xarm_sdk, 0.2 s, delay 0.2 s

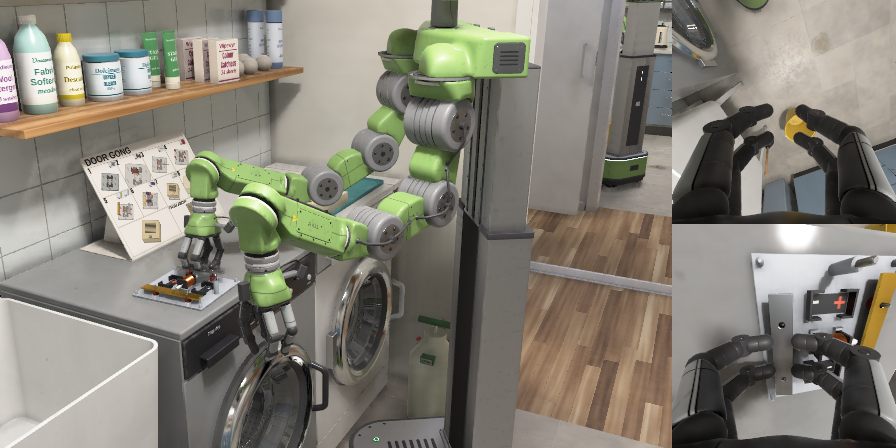R 616 -10 876, 9 17 -98, 48 85 19, 16, tips 18 -17 130, 18 15 130, -18 15 130, -18 -17 130. L 450 514 949, -5 6 -100, -55 83 8, 24, tips 18 20 147, 18 -20 147, -18 -20 146, -18 20 146. Base. Camera 443 1611 1573, -10 -94 -34, -99 10 0
right.set_servo_cartesian([616.1, -10.3, 876.2, 169.1, -0.1, 150.5])
right.set_gripper_position(110)
right.move_thumb(18.4, -17.5, 129.9)
right.move_index(18.4, 14.9, 129.9)
right.move_middle(-18.4, 14.9, 130.2)
right.move_ring(-18.4, -17.3, 130.5)
left.set_servo_cartesian([450.2, 513.9, 949.1, 175.5, -0.2, -146.4])
left.set_gripper_position(161)
left.move_thumb(18.4, 19.9, 146.5)
left.move_index(18.4, -20.0, 146.5)
left.move_middle(-18.4, -19.8, 146.4)
left.move_ring(-18.4, 19.8, 146.4)
base.move(0.0, 0.0, 0.0)

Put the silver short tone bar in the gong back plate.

right.set_servo_cartesian([616.0, -11.1, 868.7, 169.1, -0.2, 150.5])
right.set_gripper_position(11)
right.move_thumb(18.4, -13.4, 127.7)
right.move_index(18.4, 7.1, 126.0)
right.move_middle(-18.4, 6.9, 126.2)
right.move_ring(-18.4, -8.5, 126.3)
left.set_servo_cartesian([450.3, 513.7, 949.2, 175.4, -0.2, -146.4])
left.set_gripper_position(157)
left.move_thumb(18.4, 19.7, 146.5)
left.move_index(18.4, -19.6, 146.6)
left.move_middle(-18.4, -19.6, 146.6)
left.move_ring(-18.4, 19.6, 146.6)
base.move(0.0, 0.1, 0.0)
